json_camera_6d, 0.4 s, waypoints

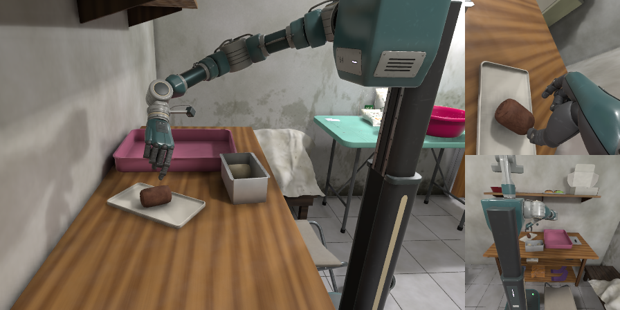R -209 42 853, -28 94 22, 45 33 -83, 39, tips 15 10 124, 15 84 125, 6 44 74, -10 40 66, -21 39 59. Base. Camera 476, 3 -93 -37
{"arm": {"position": [-0.209, 0.042, 0.853], "rotation": [0.850, 0.130, 0.510, 0.449, 0.328, -0.831], "gripper": 0.039, "thumb": [0.015, 0.010, 0.124], "index": [0.015, 0.084, 0.125], "middle": [0.006, 0.044, 0.074], "ring": [-0.010, 0.040, 0.066], "little": [-0.021, 0.039, 0.059]}, "base": [0.000, 0.000, 0.000]}

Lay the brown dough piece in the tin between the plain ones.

{"arm": {"position": [-0.221, 0.069, 0.862], "rotation": [0.844, 0.129, 0.521, 0.456, 0.341, -0.822], "gripper": 0.039, "thumb": [0.015, 0.010, 0.124], "index": [0.015, 0.084, 0.125], "middle": [0.006, 0.043, 0.073], "ring": [-0.010, 0.040, 0.066], "little": [-0.021, 0.039, 0.060]}, "base": [0.000, 0.000, 0.000]}
